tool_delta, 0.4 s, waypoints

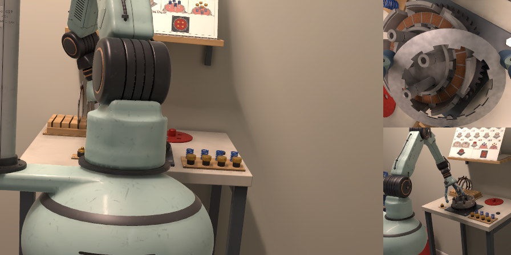R -171 351 1392, 45 89 4, -89 45 -6, 131, tips 0 -74 148, 64 37 149, -64 37 149. Base. Camera 431, 2 24 97, 100 -9 0

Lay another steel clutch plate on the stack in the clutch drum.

R500492447500500500485t500515503i479488504m521488504
